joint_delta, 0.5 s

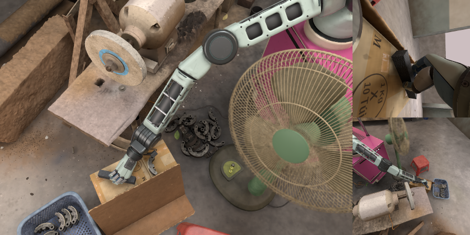R joints 2 106 42 39 -66 -12 -38, 1143 167 272, 63 -8 -78, 37 90 21, 20, tips 13 22 104, 18 54 105, 4 55 105, -10 52 102, -23 52 92. Camera 1014 559 1362, -13 -48 -87, -97 24 1

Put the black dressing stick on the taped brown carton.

R497507503489481500515485t500524492i499487496m500495498r500495498
